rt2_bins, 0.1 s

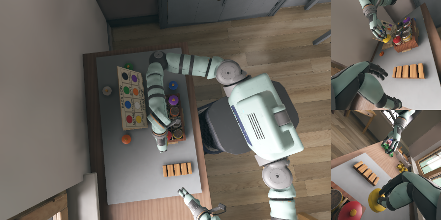R 490 -51 170, 1 0 -100, 35 94 1, 5, tips 12 29 104, 18 46 106, 4 49 105. L 469 202 165, 0 0 -100, -50 87 0, 59, tips 13 -3 105, 18 -75 105, 3 -75 105. Base. Camera 469 -70 1105, -5 -13 -99, -93 38 0

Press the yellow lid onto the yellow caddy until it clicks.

0 110 124 130 127 128 136 255 128 128 128 128 128 128 128 128 128 128 128 128 128 128 128 67 128 128 128 128 128 128 128 128 128 128 128 128
